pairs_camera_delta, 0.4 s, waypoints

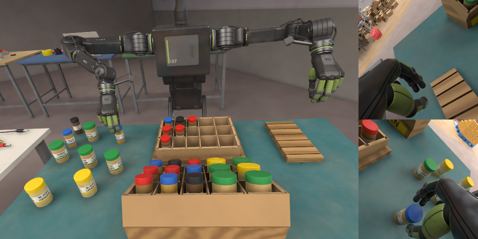R -261 29 832, 7 85 53, 13 52 -85, 44, tips 15 17 124, 24 76 125, 6 76 125, -10 40 66, -22 40 59. L 458 -77 674, 6 85 52, 5 -52 85, 15, tips 15 -32 124, 24 -62 126, 7 -62 125, -10 -41 66, -21 -39 59. Base. Camera 1317, -7 -85 -51

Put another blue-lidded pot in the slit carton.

R: position x=+1 y=+7 z=+4 rotation rx=-0.1 ry=+0.0 rz=+0.0 grip=-2 thumb thumb_x=+0 thumb_y=+3 thumb_z=+0 index index_x=+0 index_y=-2 index_z=+0 middle middle_x=+0 middle_y=-2 middle_z=+0 ring ring_x=+0 ring_y=+0 ring_z=-1 little little_x=+0 little_y=+0 little_z=+0 | L: position x=+0 y=+0 z=+0 grip=-1 thumb thumb_x=+0 thumb_y=+0 thumb_z=+0 index index_x=+0 index_y=-1 index_z=+0 middle middle_x=+1 middle_y=+0 middle_z=-1 ring ring_x=+0 ring_y=+0 ring_z=-1 little little_x=+1 little_y=+0 little_z=+0 | base forward=+0 left=+0 turn_left=+0.0
